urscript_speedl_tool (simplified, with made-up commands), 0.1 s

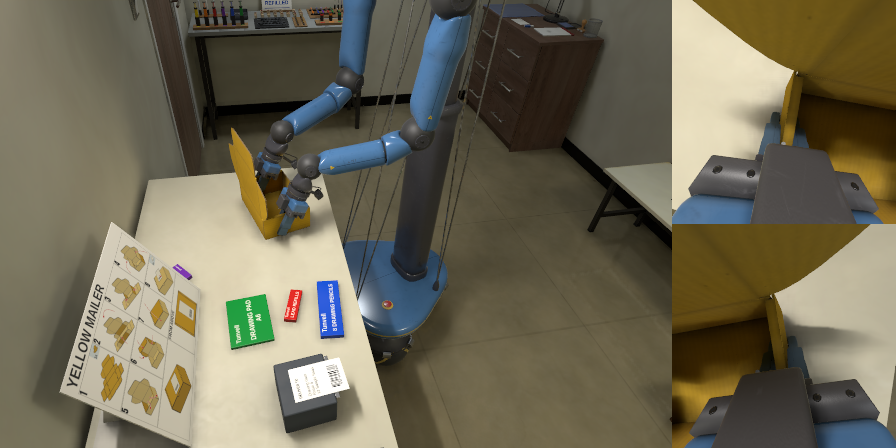R -255 905 1231, -42 88 -22, -46 0 89, 14. L -155 907 1035, -41 89 -21, -46 0 89, 14. Base. Camera 929, 1 65 76, 100 -2 0

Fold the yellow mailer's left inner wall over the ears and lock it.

right: speedl(in_tool([0.000, 0.000, 0.000, 0.00, 0.00, 0.00]), a=5)
right: rq_move(226)
left: speedl(in_tool([0.034, -0.001, -0.061, 0.00, 0.00, 0.00]), a=5)
left: rq_move(225)
set_base([0.000, 0.000, 0.00])
